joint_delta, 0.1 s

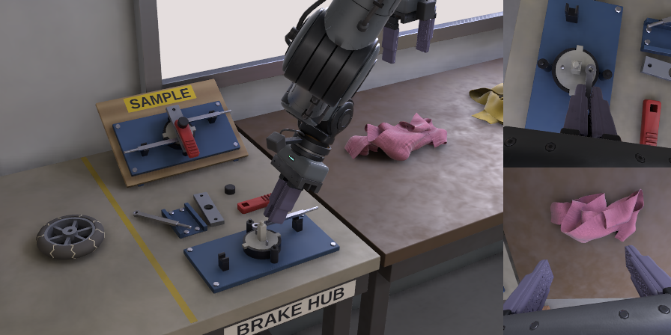R joints 31 -10 -16 57 -36 -89 -141, 552 -26 237, 0 0 -100, 28 -96 0, 94. L joints 6 30 -39 73 -29 -77 -20, 338 359 59, -5 48 -88, 99 11 0, 8. Torso joints 725. Base. Camera -606 781 759, 80 -32 -50, -37 -93 0

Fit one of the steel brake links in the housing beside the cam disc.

L504499494493504506500492 B500500500
